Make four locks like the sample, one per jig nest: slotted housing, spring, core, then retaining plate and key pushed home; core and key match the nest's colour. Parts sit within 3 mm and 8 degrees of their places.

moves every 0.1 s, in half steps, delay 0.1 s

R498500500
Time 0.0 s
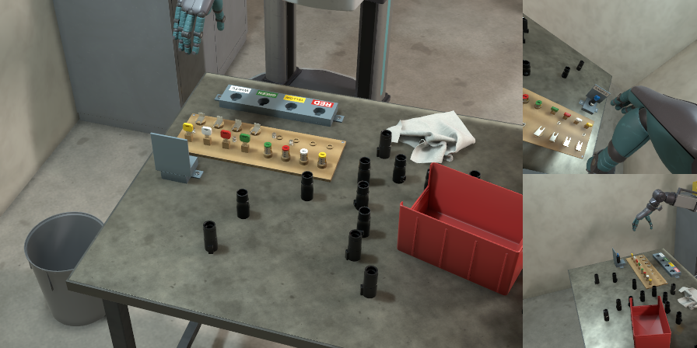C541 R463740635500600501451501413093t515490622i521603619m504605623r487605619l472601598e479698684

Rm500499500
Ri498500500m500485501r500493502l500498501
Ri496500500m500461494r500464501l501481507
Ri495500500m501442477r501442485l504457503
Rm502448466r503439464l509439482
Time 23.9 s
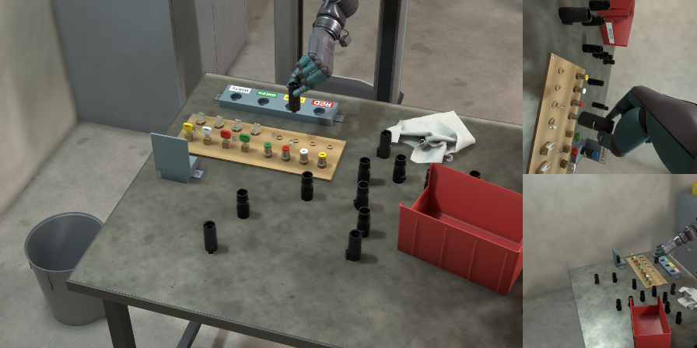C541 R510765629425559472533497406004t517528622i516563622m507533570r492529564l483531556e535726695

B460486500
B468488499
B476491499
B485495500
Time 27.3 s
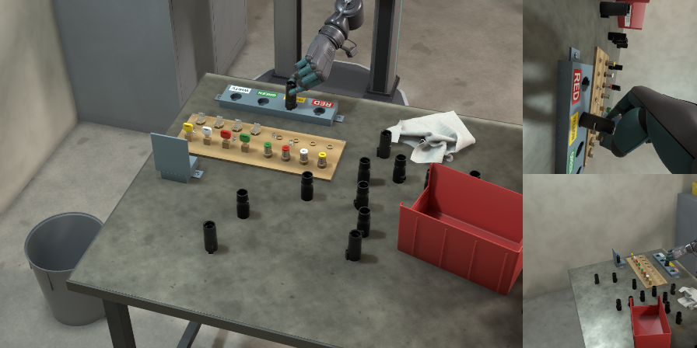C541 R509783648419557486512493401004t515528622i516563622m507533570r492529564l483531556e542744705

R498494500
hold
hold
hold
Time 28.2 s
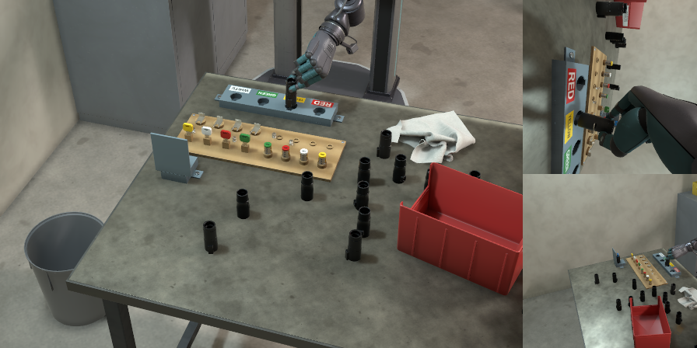C541 R509779648419557486512493401004t515528622i516563622m507533570r492529564l483531556e542740706

R498484500t503518494
hold
R498500498
hold
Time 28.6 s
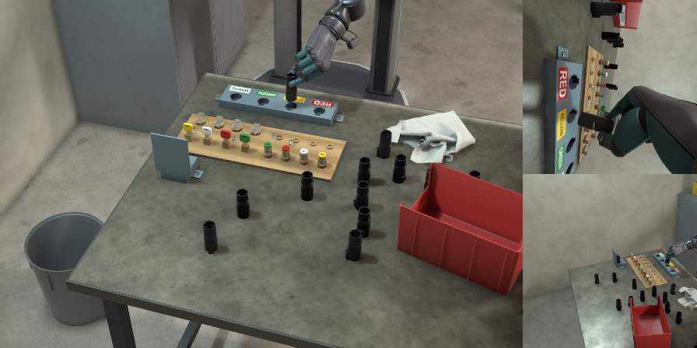C541 R509777648419557486512493401004t516528622i516563622m507533570r492529564l483531556e542738706

R498504500
R504518502502502502500
R508530504502504504500
R506524504
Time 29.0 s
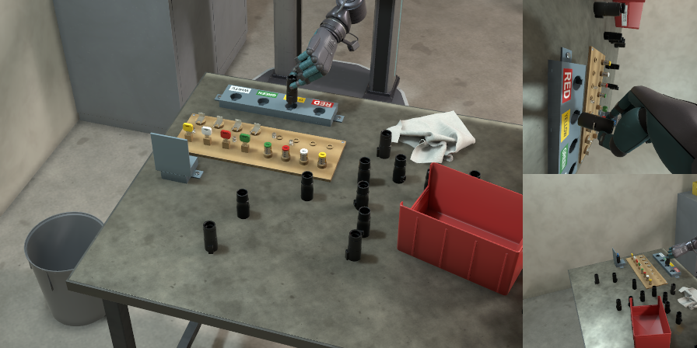C541 R510780649418556488511494401004t516528622i516563622m507533570r492529564l483531556e543741705

R502508502
hold
hold
hold
R496502496
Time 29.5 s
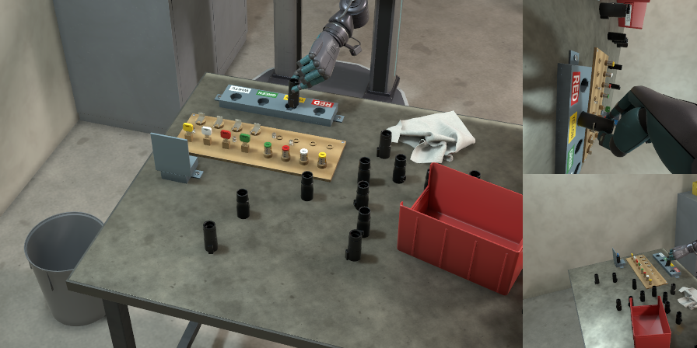C541 R511781649418555488510494401004t516528622i516563622m507533570r492529564l483531556e544742705

R492502496
R492502496
R494502496
R494504496
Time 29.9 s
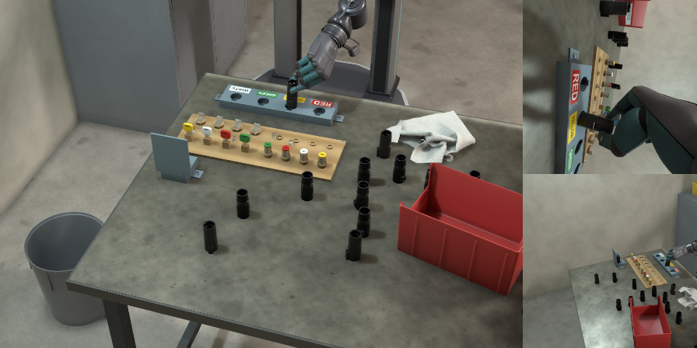C541 R510782649418555488510494401004t516528622i516563622m507533570r492529564l483531556e543743705

R494504496
R496504498
R498506500
R498506500
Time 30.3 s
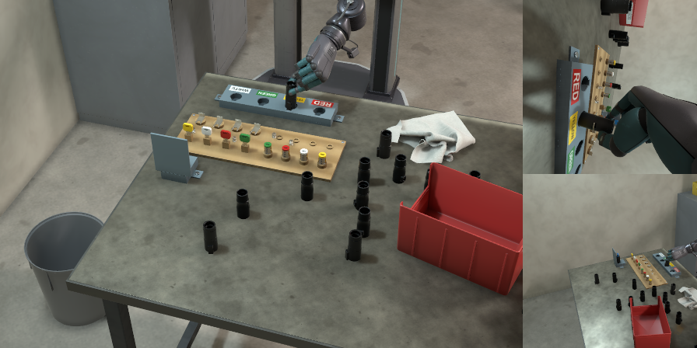C541 R509783648418555488510494401004t516528622i516563622m507533570r492529564l483531556e543744704

R498506500
R498508498502500500500
R498508498504500500500
R498508498504500500500
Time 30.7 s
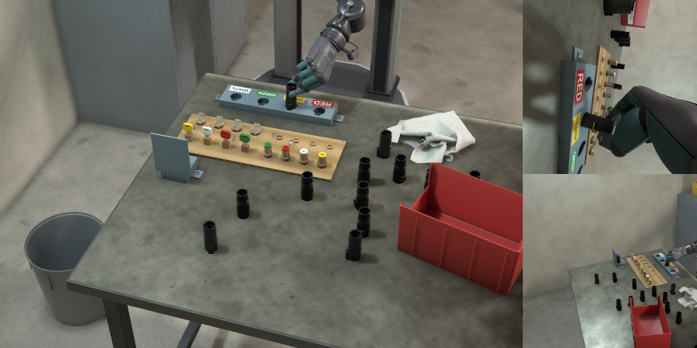C541 R509784648418555489511495401004t516528622i516563622m507533570r492529564l483531556e543745704

R496508496504500498500
R496508496504500498500
R498508496504500498500
hold
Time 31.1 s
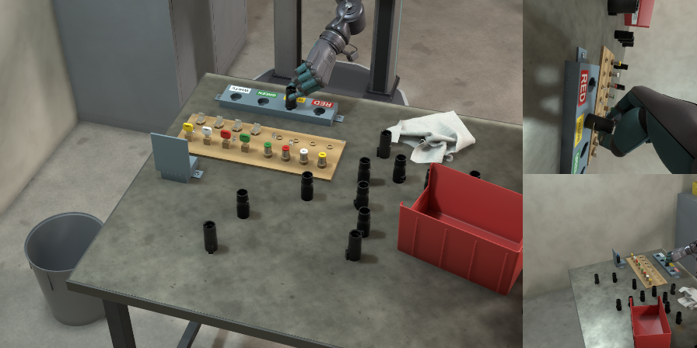C541 R509786647418556490511498401004t516528622i516563622m507533570r492529564l483531556e542745702

hold
hold
R498502500t501509497i501491498r500500499
R498502500500498500500t500499500i500499500r500500501
R498502500500500500500i500501500r499500500
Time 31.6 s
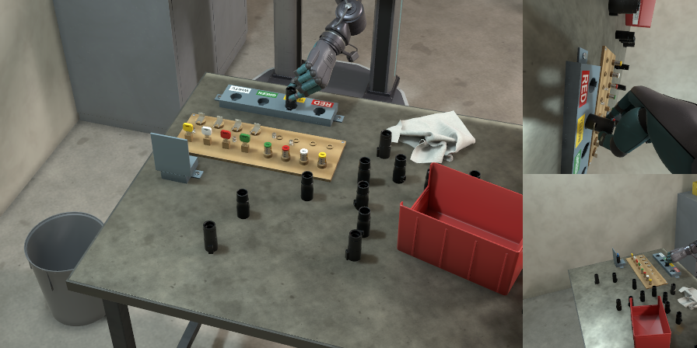C541 R509786647418557490511498401006t515528622i516564623m507533570r493529565l483531556e542745702

Rr500500499
Rt500499500i501500500r500500499
Ri500501500
Rt501495500i500505500m500500501r500500501l500500501
Rt500492500i499511500m500501508r500500504l499500506
Rt500493500i499509500m499501511r499502509l500499507
